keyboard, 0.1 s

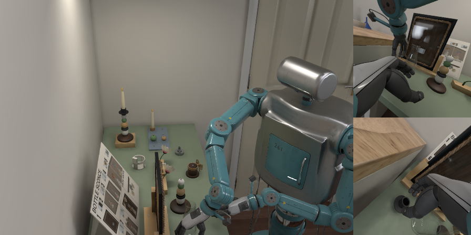R 71 1007 889, 0 100 0, -99 0 -14, 44, tips 15 18 124, 24 76 125, 6 77 125. L 182 1001 1057, -73 49 47, 59 12 79, 54, tips 15 -12 124, 21 -81 125, 4 -81 125. Base. Camera 1068, 1 48 88, 100 -2 0

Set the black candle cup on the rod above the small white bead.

R> d1 f8
